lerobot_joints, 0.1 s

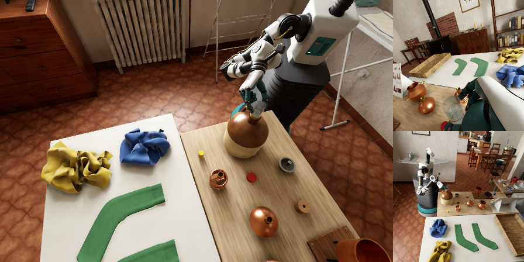R joints 31 44 135 24 -87 99, 547 -325 274, 68 45 -58, 58 -82 5, 30, tips 18 16 124, 15 79 125, 6 43 70, -10 41 60, -22 40 55. Torso joints 199. Base. Camera 1016 -521 794, -53 -3 -85, -14 99 5
{"j1.pos": 30.6, "j2.pos": 44.0, "j3.pos": 135.5, "j4.pos": 23.5, "j5.pos": -87.3, "j6.pos": 98.5, "grip.pos": 31, "thumb_x.pos": 17.8, "thumb_y.pos": 16.3, "thumb_z.pos": 124.4, "index_x.pos": 15.0, "index_y.pos": 78.5, "index_z.pos": 125.4, "middle_x.pos": 6.3, "middle_y.pos": 43.1, "middle_z.pos": 70.3, "ring_x.pos": -9.8, "ring_y.pos": 40.7, "ring_z.pos": 60.4, "little_x.pos": -21.6, "little_y.pos": 39.6, "little_z.pos": 54.8, "t1.pos": 199.5, "forward.pos": 0.0, "left.pos": 0.0, "turn_left.pos": 0.0}

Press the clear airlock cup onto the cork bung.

{"j1.pos": 31.7, "j2.pos": 45.2, "j3.pos": 135.3, "j4.pos": 26.3, "j5.pos": -88.4, "j6.pos": 100.5, "grip.pos": 31, "thumb_x.pos": 15.6, "thumb_y.pos": 15.4, "thumb_z.pos": 124.4, "index_x.pos": 14.8, "index_y.pos": 77.6, "index_z.pos": 125.4, "middle_x.pos": 6.3, "middle_y.pos": 43.4, "middle_z.pos": 73.5, "ring_x.pos": -9.9, "ring_y.pos": 40.0, "ring_z.pos": 64.8, "little_x.pos": -21.6, "little_y.pos": 39.6, "little_z.pos": 58.8, "t1.pos": 199.4, "forward.pos": 0.0, "left.pos": 0.0, "turn_left.pos": 0.0}
